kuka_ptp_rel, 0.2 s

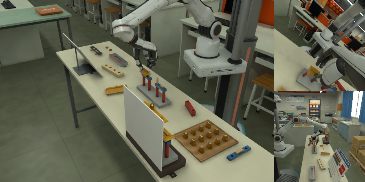R joints -25 41 71 -49 138 130, 524 207 157, -6 0 -100, -93 -36 6, 31, tips 21 40 176, 34 93 178, 9 93 178, -14 58 92, -31 56 83. Torso joints 476. Base. Camera 788 1483 781, -14 -84 -52, -98 18 -2

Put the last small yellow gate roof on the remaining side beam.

PTP_REL {A1 -2.15, A2 0.46, A3 -3.78, A4 -7.57, A5 7.19, A6 -8.19}
SET_ring({ring_x 0.0, ring_y -1.0, ring_z 1.0})
